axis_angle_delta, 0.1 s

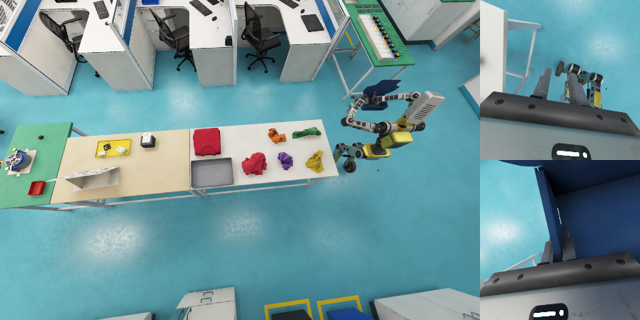R 454 115 167, 50 -1 -87, -4 -100 0, 9. L 324 330 203, 0 0 -100, 18 -98 0, 32. Base. Camera -716 1641 1682, 34 -6 -94, -6 -100 4

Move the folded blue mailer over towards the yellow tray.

right position: -0.1 0.1 0.0; rotation: -0.95 -0.30 0.03 0.2; gripper: 0.7
left position: -0.1 0.1 0.0
base: 5.7 0.2 3.9
